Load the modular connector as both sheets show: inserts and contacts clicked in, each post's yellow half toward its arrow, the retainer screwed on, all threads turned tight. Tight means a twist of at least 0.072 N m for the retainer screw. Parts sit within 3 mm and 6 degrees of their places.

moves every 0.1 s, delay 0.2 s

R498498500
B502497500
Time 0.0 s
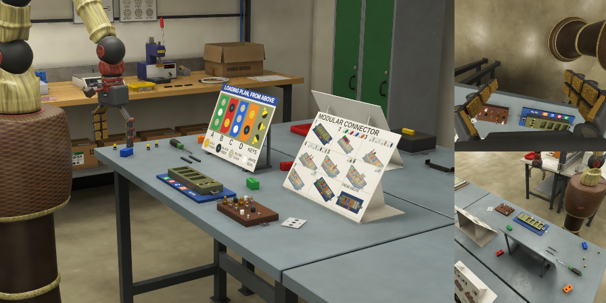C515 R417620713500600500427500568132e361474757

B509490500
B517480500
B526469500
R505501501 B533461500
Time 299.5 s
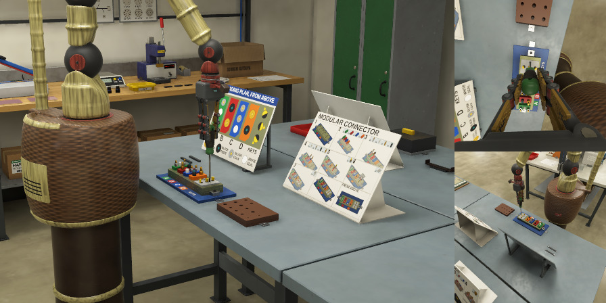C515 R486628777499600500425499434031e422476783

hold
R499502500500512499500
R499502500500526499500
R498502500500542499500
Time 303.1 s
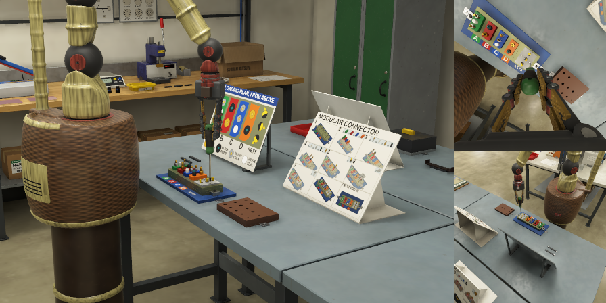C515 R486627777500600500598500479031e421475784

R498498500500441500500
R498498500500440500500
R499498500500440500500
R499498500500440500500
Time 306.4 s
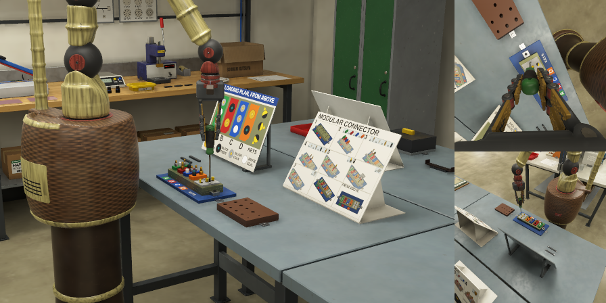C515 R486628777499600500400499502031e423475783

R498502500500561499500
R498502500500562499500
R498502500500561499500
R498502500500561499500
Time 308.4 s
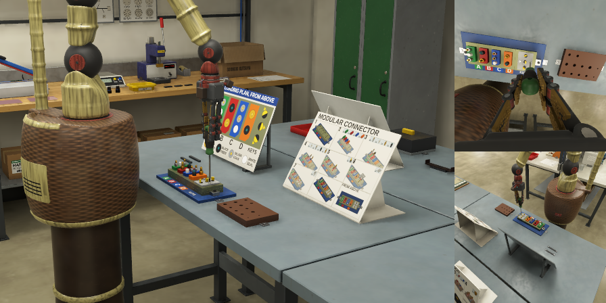C515 R486628777500600500566500425031e423475783

R499494500500489500500
R498496500500475500500
R498498500500459500500
R498499500500448500500
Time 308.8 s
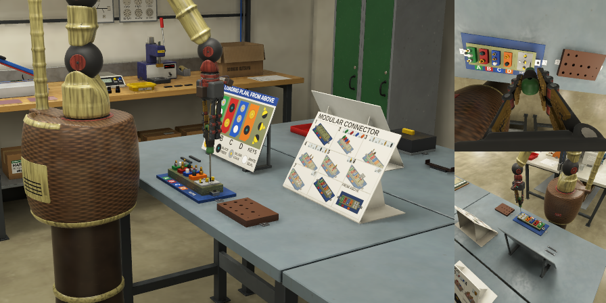C515 R486627777500600500570500428031e421475783

R498499500500442500500
R498498500501440500500
R498498500501440500500
R498498500500440500500
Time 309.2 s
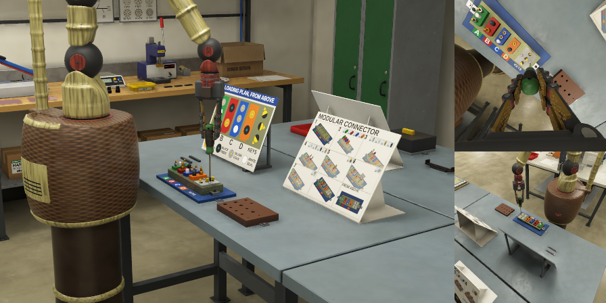C515 R486627777500600500599500488031e421475784

R498499500500440500500
R498498500500440500500
R499498499500441500500
R499498499500441500500
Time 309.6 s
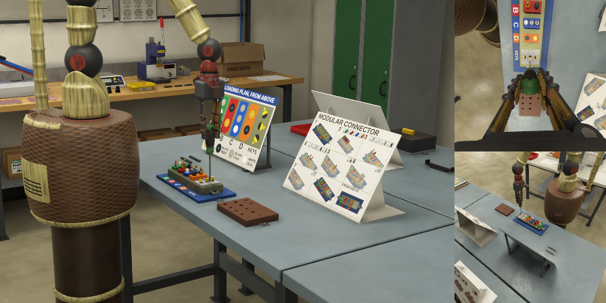C515 R485627777500600500574500568031e421475783

R499498500500440500500
R498498500500440500500
R498498500500440500500
R498498500500440500500
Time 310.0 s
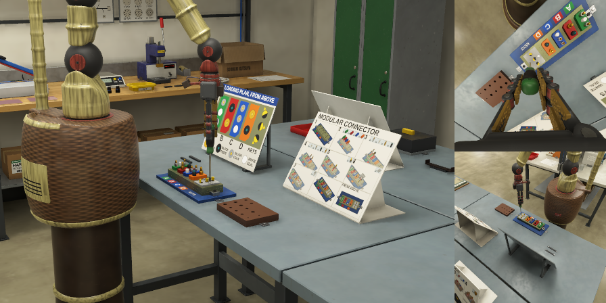C515 R486627777500600500498500600031e421475783

R499498500500440500500
R499499500501440500500
R499499500501440500500
R499498499500440500500
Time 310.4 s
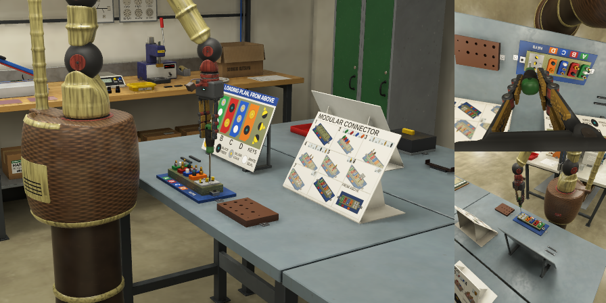C515 R486627777500600500423500564031e421474783

R498498499500440500500
R498498500500442500500
R498498501500452500500
R499498501500465500500
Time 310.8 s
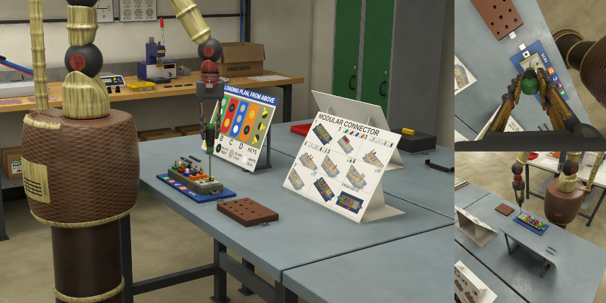C515 R486627777500600500401500483031e422475783

R499500500500481500500
R499503500
R498504500501499499500
R498503500
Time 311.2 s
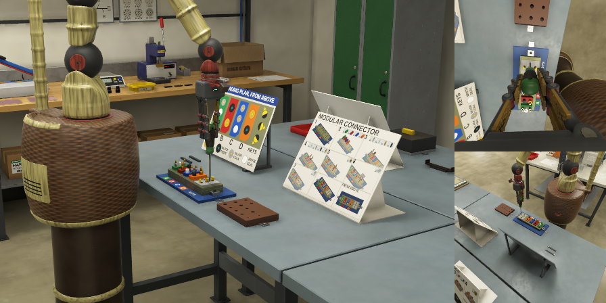C515 R486627777499600500423499436031e422475783

hold
hold
R499502500500512500500
R499502500500526500500
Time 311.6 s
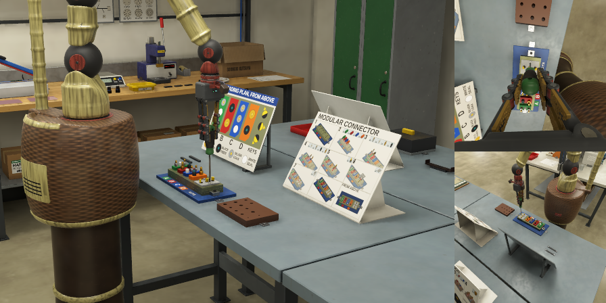C515 R486628777500600500424500435031e423475783

R498502500500542499500
R497502499500553499500
R497502499500559499500
R498502500500561499500
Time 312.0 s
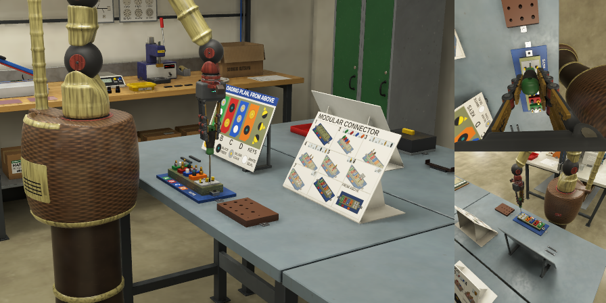C515 R486628777499600500407499463031e423475783

R498502500499561499500
R498502500499561499500
R498502500500561499500
R498502500500561499500
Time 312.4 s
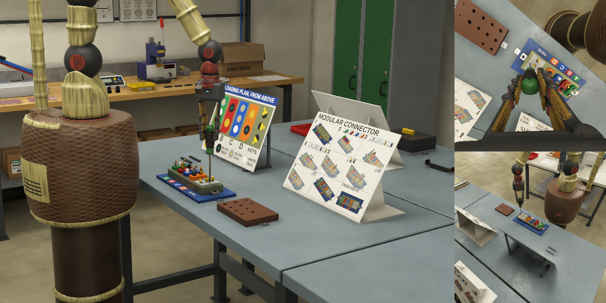C515 R486628777499600500410499544031e423475783

R498502500500561499500
R498502500500561499500
R498502500500561499500
R498502501499561499500
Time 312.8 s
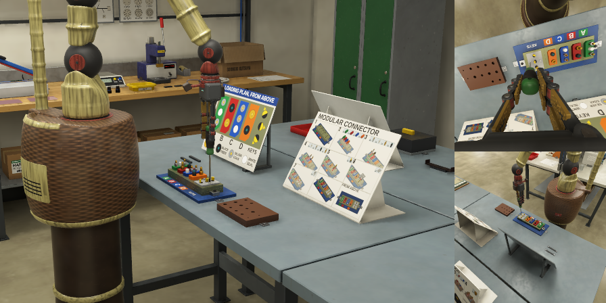C515 R486628777499600500475500597031e423475783

R498502501499561499500
R498502500500561499500
R498502500500561499500
R498502500500561499500
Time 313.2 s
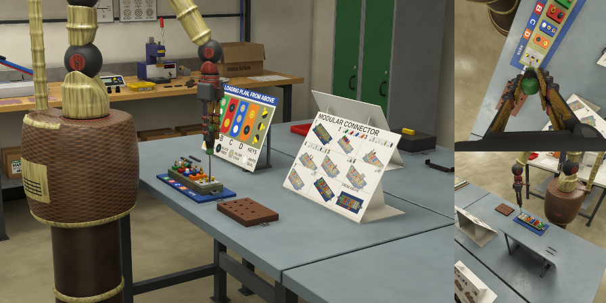C515 R486628777499600500557501582031e423475783

R498503501499561499500
R499498500500500500500
hold
hold
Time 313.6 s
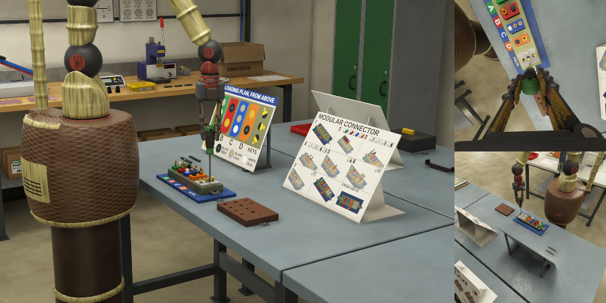C515 R486628777499600500599501511031e423475783

hold
hold
hold
R498499500
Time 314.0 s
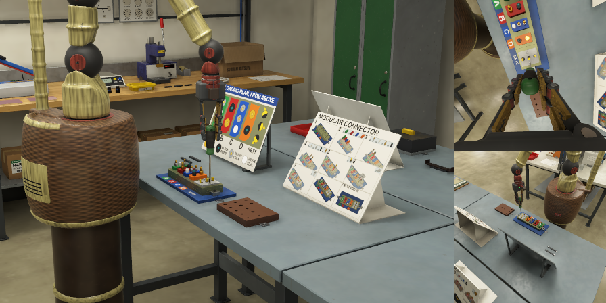C515 R486628777499600500595501532031e423475783

R498500500
R498501500500503500500
R498501500500507500500
R498501500500512500500
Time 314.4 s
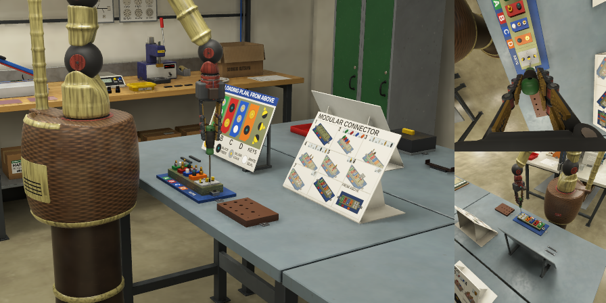C515 R486628777499600500595501532031e423475783

R498501500500515500500
R498501500500514500500
R498501500500510500500
hold
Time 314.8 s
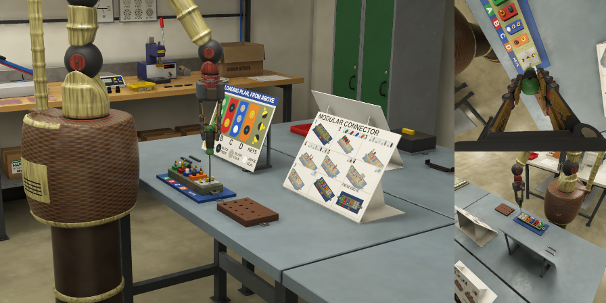C515 R486628777499600500599501515031e423475783

R498501500500503499500
hold
hold
R499500500500498500500
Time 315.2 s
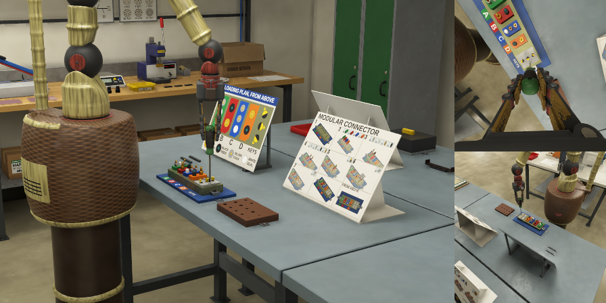C515 R486628777499600500600501509031e423475783

R499498500500495500500
R498493500
R498488500500497499500
R498487500500491499500
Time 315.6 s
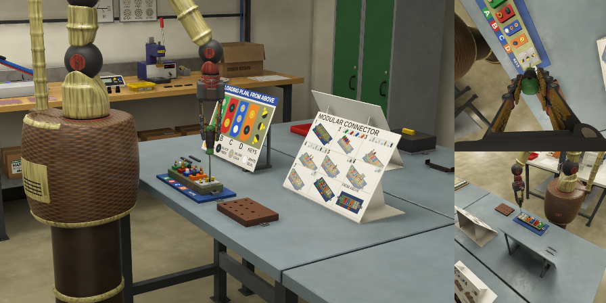C515 R486628777499600500599501513031e423475783

R498491500500482500500
R498493500500473500500
R499493501500466500500
R498493502500462500500
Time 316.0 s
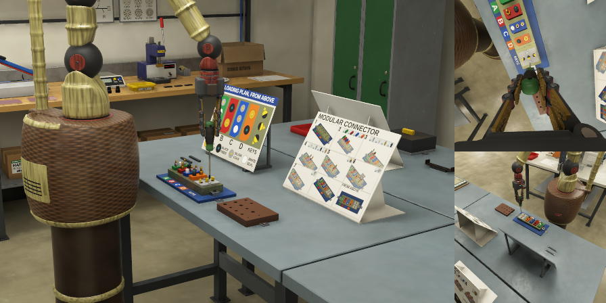C515 R485624777500600500595500530031e420473784

R497493503500461500500
R496494503500461500500
R496496503500461501500
R496498502500461501500
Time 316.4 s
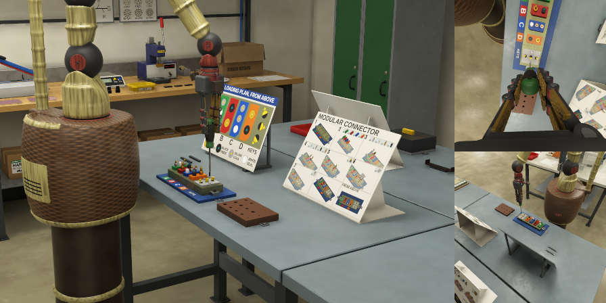C515 R485622778500600500566500575031e418472784

R497498503501461500500
R496497503501461500500
R495497504500461500500
R495497504500461500500
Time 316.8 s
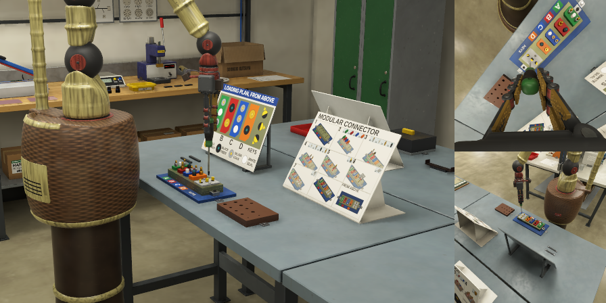C515 R484622779500600500516500599031e417472785

R496498505500460500500
R496497504501460500500
R496497504500461500500
R496497504500461500500
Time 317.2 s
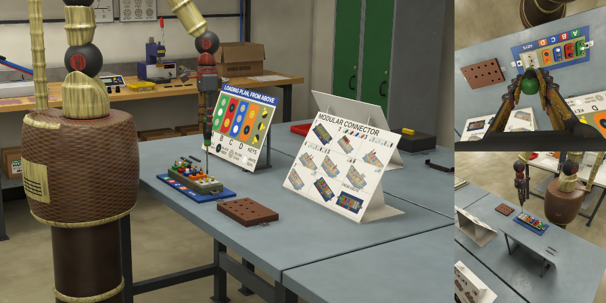C515 R483621781500600499460501592031e416471786

R496498505500461500500
R495498504501461500500
R495497504501461500500
R496497504500460500500
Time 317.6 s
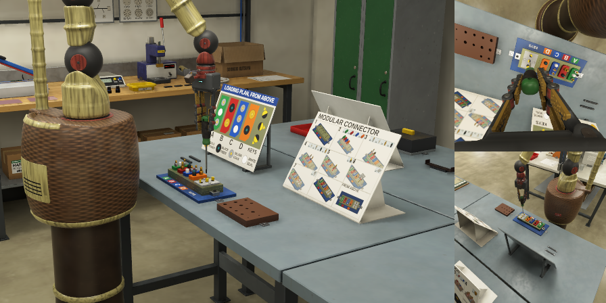C515 R482621783500600499418500557031e415471786

R496498504500460500500
R496499504500461500500
R497500503501461500500
R498501502501461500500
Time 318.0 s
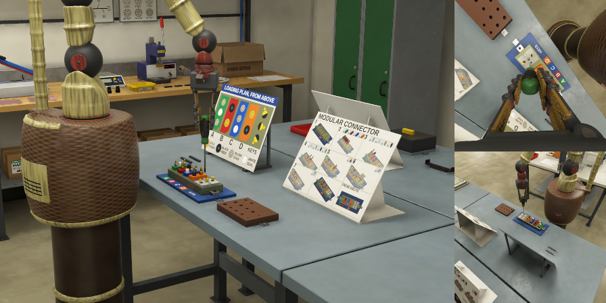C515 R481621784500600499400500503031e414470787

R498503501500461500500
R498504501500464500500
R498504501500469500500
R498504500501478500500
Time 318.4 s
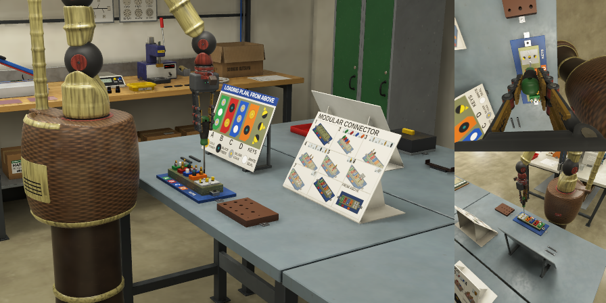C515 R480622785500600500414500450031e415471787

R498504500500488499500
R498502499500495499500
hold
hold
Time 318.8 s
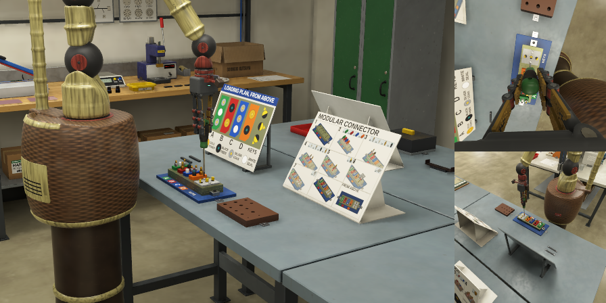C515 R480625785500600500430500428031e416472787

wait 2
R499498501
R499499501
R499500501
R499502500
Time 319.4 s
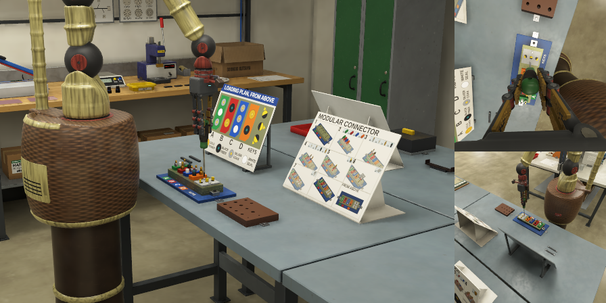C515 R480625785500600500431500428031e416472787

R499503500
R498504500
R498504500
R498504500
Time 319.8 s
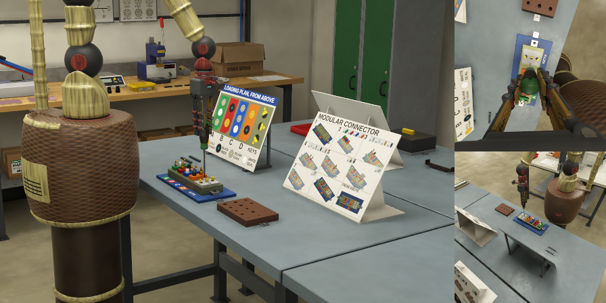C515 R481626785500600500431500428031e418473787

R498498500
hold
hold
hold
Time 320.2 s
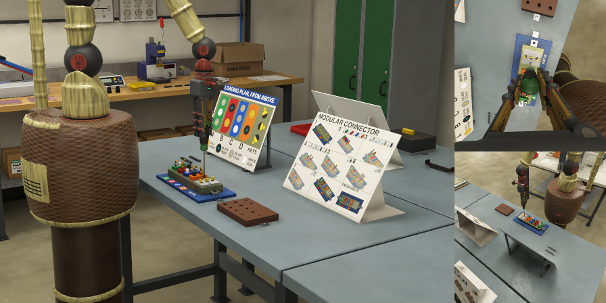C515 R480627785500600500431500428031e418473787

R499499500500500500500
hold
hold
R498500500
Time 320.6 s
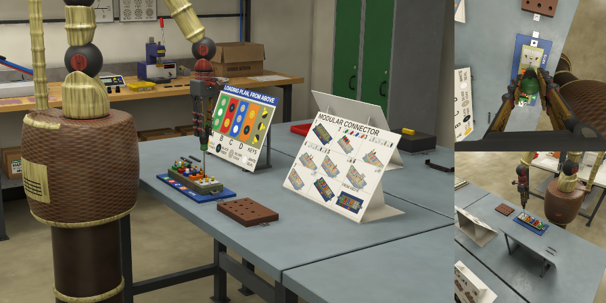C515 R480627785500600500431500428031e418473787

R498501500500502499500
R498501500500512499500
R498501500500524500500
R498501500500540500500
R498500500500553500500
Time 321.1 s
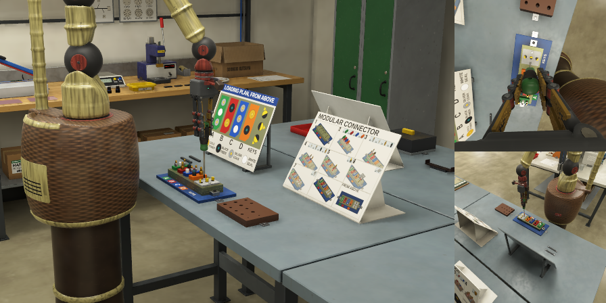C515 R480627785500600500426500433031e418473787

R498500500500559499500
R498500500500560499500
R498500500500561499500
R499500500500561499500
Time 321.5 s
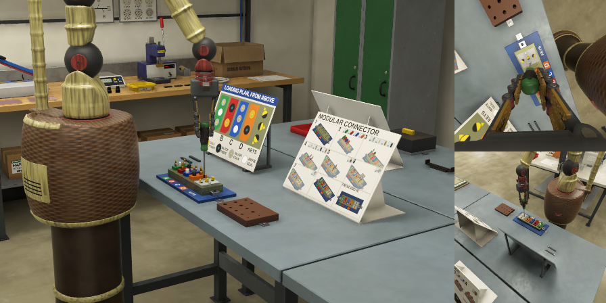C515 R480627785500600499400500494031e419473787

R499500500500561499500
R499500500500560499500
R499500499500560499500
R498500499500561499500
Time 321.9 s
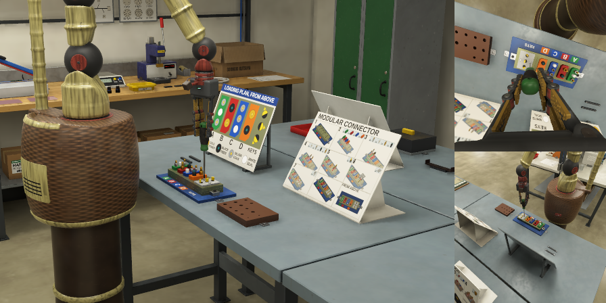C515 R480627786499600499430500572031e419473787

R498500500500561499500
R498500500500561499500
R499500500500560499500
R499500500500560499500
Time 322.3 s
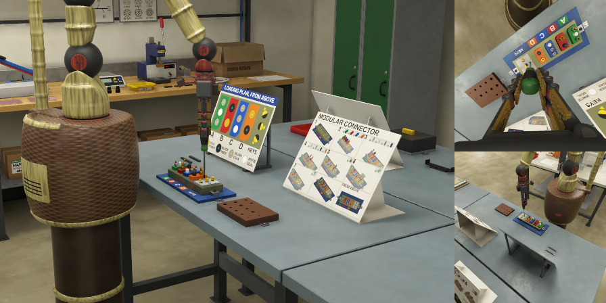C515 R480627785499600500509500600031e419473787

R499500500499561499500
R498500500499561499500
R498500500499560499500
R498500500499560499500
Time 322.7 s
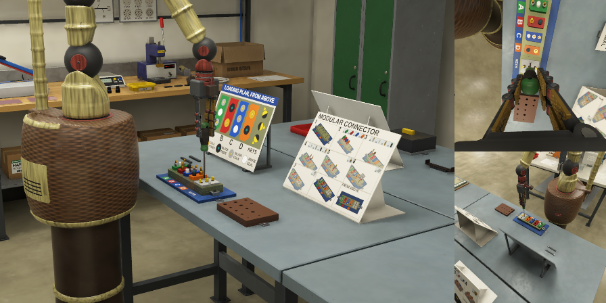C515 R480627785499600500581501559031e419473787

R498500500500561499500
R498500499500559499500
R498500500500549500500
R499500500499536500500
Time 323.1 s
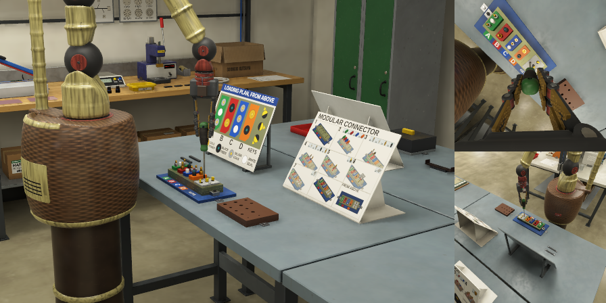C515 R480627785500600500597500477031e419473787

R498498500499520500500
R498496500
R498494500
R498493500500498500500
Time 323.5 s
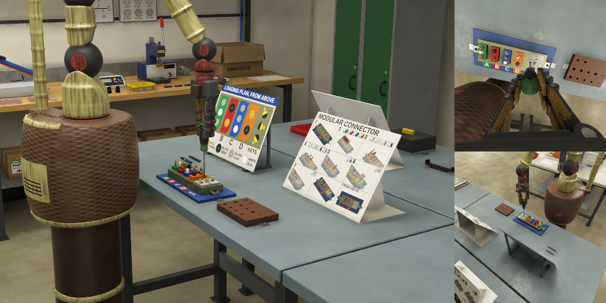C515 R481627785500600500572500431031e419473787

R498495500500488500500
R499497500500475500500
R499498500500459500500
R499498500501448500500
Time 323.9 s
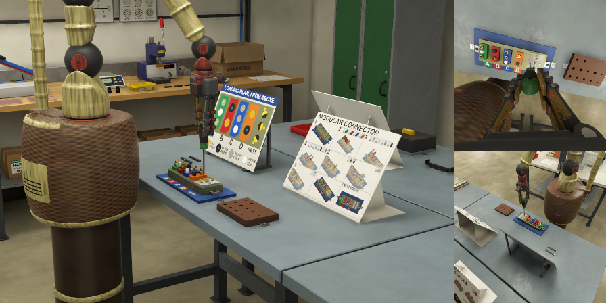C515 R480626785500600500576500435031e417472787

R498498500501442500500
R498498500501441500500
R498498500500440500500
R499498500500440500500
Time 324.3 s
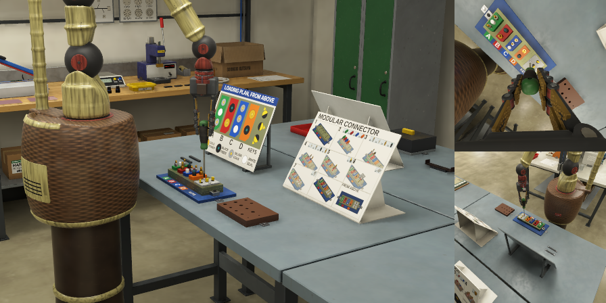C515 R480625785500600500600500497031e417472787

R499498500500440500500
R499498499501440500500
R498498499501440500500
R498498500500441500500
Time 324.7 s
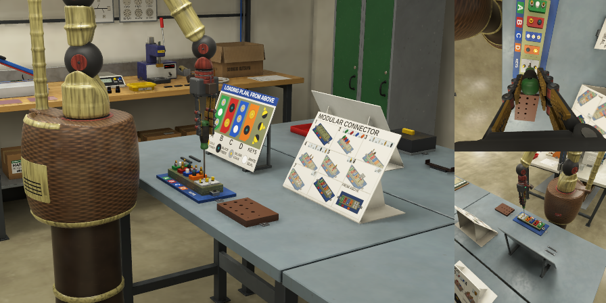C515 R480625786500600500568500574031e417472787

R498498500500440500500
R499498500500440500500
R499499500501440500500
R499499500500440500500
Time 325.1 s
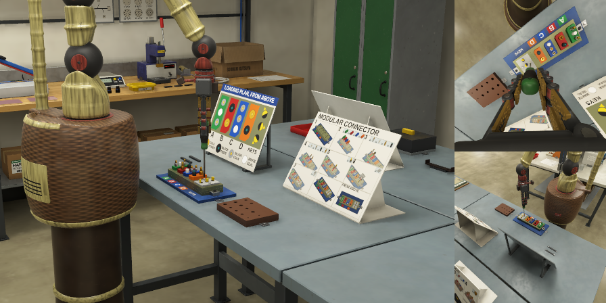C515 R480625785499600500489500599031e417472787

R498498500500440500500
R498498500500440500500
R498498500501440500500
R499498500501440500500
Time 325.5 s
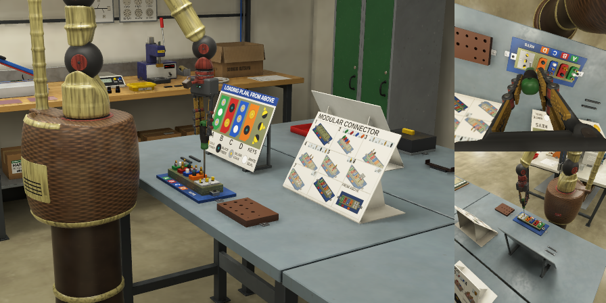C515 R480625785499600500418500557031e417472787

R499498500501440499500
R499498500500442499500
R498498500500452500500
R498498500500465500500
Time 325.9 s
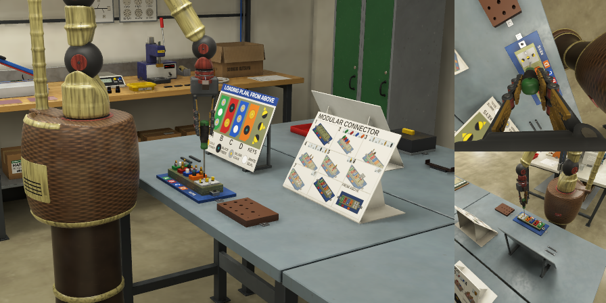C515 R480625785500600500403500474031e417472787

R498501500500481500500
R498503500
R499503500500499500500
R499502500
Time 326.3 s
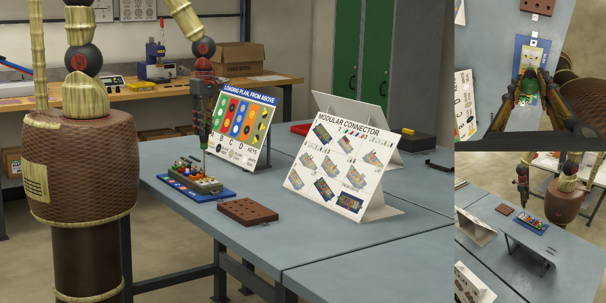C515 R480626785500600500429500429031e417472787

R498501500
hold
hold
R498501500500512500500
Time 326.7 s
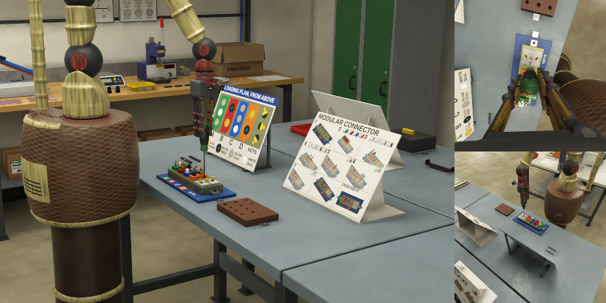C515 R481627785500600500430499429031e419473787

R498501500500526500500
R498502500500542500500
R497502500500553499500
R497502500500559499500
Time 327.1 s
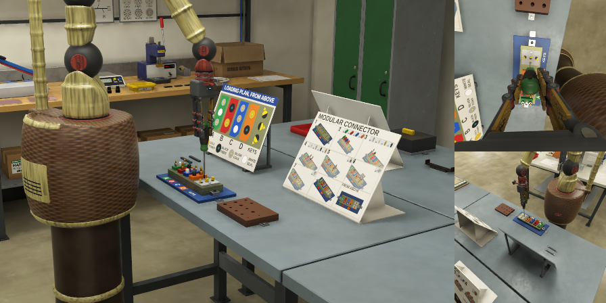C515 R481627785500600500419499441031e419473787

R497502500500560499500
R498502500500561500500
R498502500500561500500
R498502500500561499500
